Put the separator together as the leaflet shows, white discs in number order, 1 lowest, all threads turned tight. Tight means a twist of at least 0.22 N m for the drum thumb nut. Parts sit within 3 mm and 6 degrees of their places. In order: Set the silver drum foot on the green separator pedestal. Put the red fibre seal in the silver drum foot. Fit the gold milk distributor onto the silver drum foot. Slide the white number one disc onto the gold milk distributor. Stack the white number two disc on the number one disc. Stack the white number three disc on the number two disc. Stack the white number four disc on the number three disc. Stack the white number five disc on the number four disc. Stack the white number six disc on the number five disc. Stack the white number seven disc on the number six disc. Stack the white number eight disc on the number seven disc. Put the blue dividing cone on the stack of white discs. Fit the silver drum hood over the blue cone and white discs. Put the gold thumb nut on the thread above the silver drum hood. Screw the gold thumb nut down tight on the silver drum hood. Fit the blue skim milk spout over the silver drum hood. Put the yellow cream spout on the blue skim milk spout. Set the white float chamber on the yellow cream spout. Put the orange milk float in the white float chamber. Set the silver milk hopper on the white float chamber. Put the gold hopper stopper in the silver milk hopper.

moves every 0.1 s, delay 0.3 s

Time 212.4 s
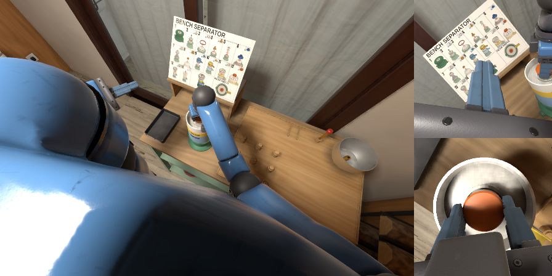C563 R491662359490595529595500531050e530631273 L443599349571521567540567437000e443648281

R500508499500500500516
R500506500
hold
hold
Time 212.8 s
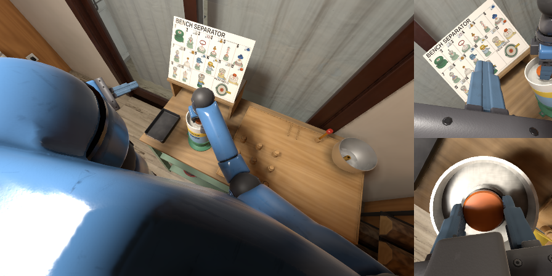C563 R491664359491595529595500530050e529631273 L443599349571521567540567437000e443648281

hold
R500500500
hold
hold
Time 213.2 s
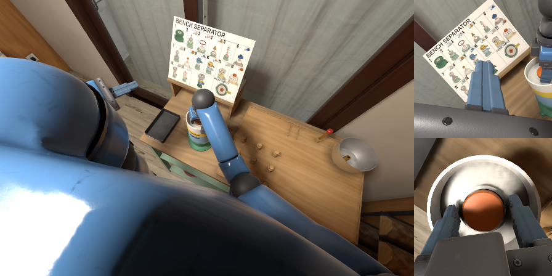C563 R491665359491595529595500530066e530631273 L443599349571521567540567437000e443648281

R500491500
R501482500500500500478
R503478500
R507478499
R521480499500501500500
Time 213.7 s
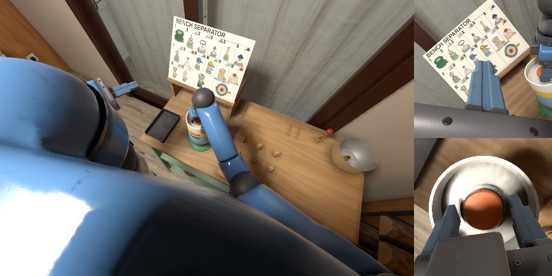C563 R491663359491595529595500530066e530631273 L443599349571521567540567437000e443648281

R536484500500502500500
R547489499500504500500
R553493498500505501500
R555496498500506501500
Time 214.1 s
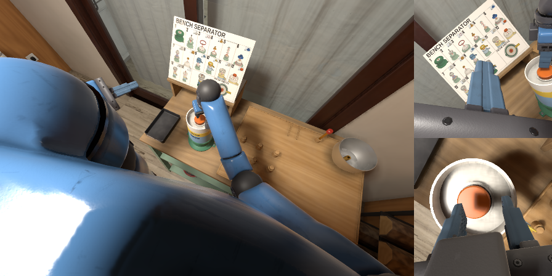C563 R498654359491595530596500529044e531630274 L443599349571521567540567437000e443648281

R556497498500507500500
R555498497500508500500
R555499496500508500500
R556499496500507500500
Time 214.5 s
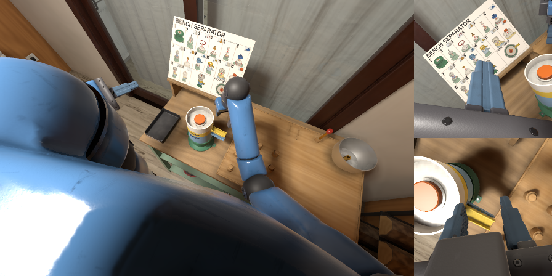C563 R521651358492595531598501522044e540634273 L443599349571521567539567437000e443648281

R556499495499507500500
R555499495499507499500
R555498495499507499500
R555498494498507500500
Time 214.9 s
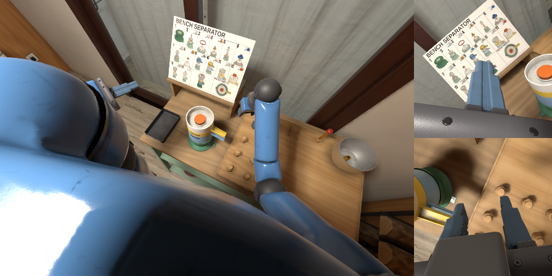C563 R546651357495595531599502511044e550636270 L443599349571521567540567437000e443648281

R555498493498507500500
R555498493499507499500
R555497493499507499500
R555496492498507499500
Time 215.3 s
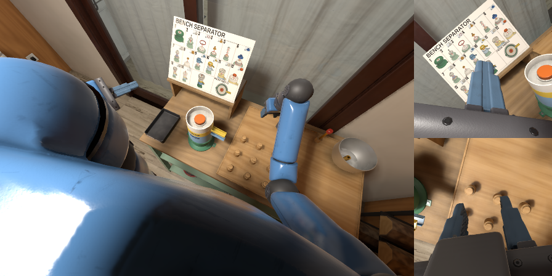C563 R570650354498596529600502500044e560636270 L443599349571521567540567437000e443648281

R555496491498507499500
R555496491498507500500
R554496490498507500500
R554494490498507499500
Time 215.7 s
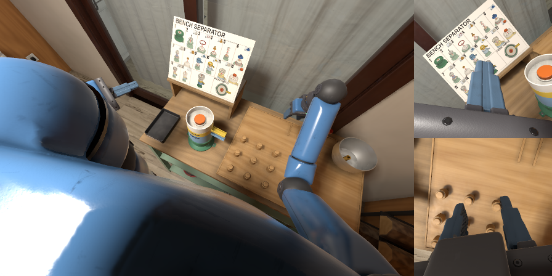C563 R594649351502596527599501490044e569635271 L443599349571521567539567437000e443648281

R554494489498507499500
R554494488499507500500
R553493488499507500500
R553493488498506500500
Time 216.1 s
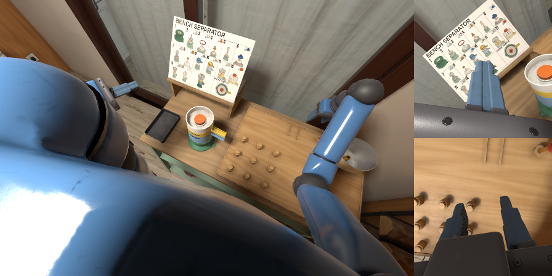C563 R618647347505597524598501479044e580631272 L443599349571521567539567437000e443648281

R553493487498506500500
R553492486499507500500
R553492486499507500500
R552492485499506499500
